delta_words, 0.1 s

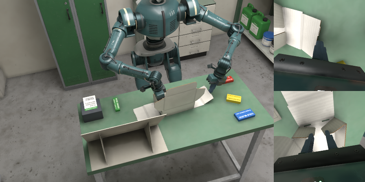R 62 1228 1148, 12 99 8, -29 -4 96, 35. L 390 1262 1251, -26 96 -7, 92 27 29, 0. Base. Camera 2122, -4 70 71, 100 6 0

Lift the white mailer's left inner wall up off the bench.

R left 3 down 14 away 2 tipaway 1 tipleft 1 open 1 L left 20 up 4 near 7 tipnear 2 tipleft 6
